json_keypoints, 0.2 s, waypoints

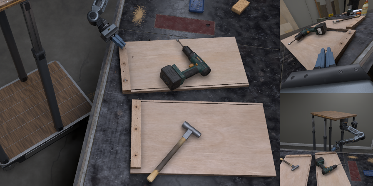R 487 -430 70, 17 -96 -22, -98 -17 -3, 7. Camera -333 -1556 1728, 36 41 -84, 80 -60 4
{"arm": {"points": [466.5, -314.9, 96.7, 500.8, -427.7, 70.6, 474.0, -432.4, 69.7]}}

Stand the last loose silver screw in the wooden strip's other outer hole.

{"arm": {"points": [465.9, -307.2, 72.1, 499.1, -423.0, 66.5, 475.0, -427.4, 66.0]}}
